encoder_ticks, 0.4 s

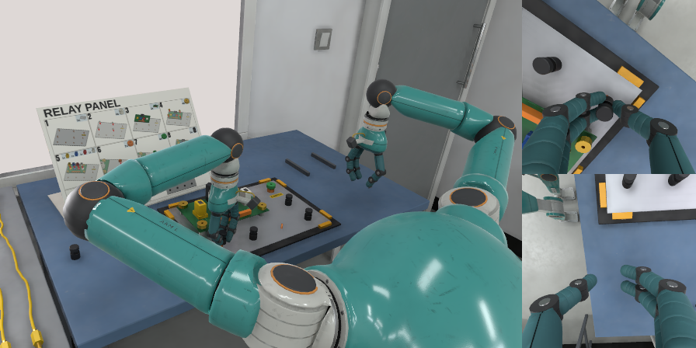R joints 110 98 -56 119 112 -101 52, 417 -311 118, 0 0 -100, 100 0 0, 30, tips 0 -24 146, 12 23 147, -12 23 146. L joints 118 62 -70 114 100 -93 20, 458 106 45, 1 -1 -100, -52 86 -1, 7, tips 0 12 144, 12 -12 146, -12 -13 146. Torso joints 352. Base. Camera -208 529 623, 70 -55 -46, -58 -81 8
3298,3162,1409,3405,3325,898,2641,30,0,-24,146,12,23,147,-12,23,146,3388,2748,1255,3339,3189,988,2279,7,0,12,144,12,-12,146,-12,-13,146,352,0,0,2048

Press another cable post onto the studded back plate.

3298,3161,1409,3404,3325,898,2640,30,0,-24,146,12,23,147,-12,23,147,3375,2746,1250,3344,3175,997,2281,0,0,-9,134,12,4,139,-12,7,137,352,0,0,2048
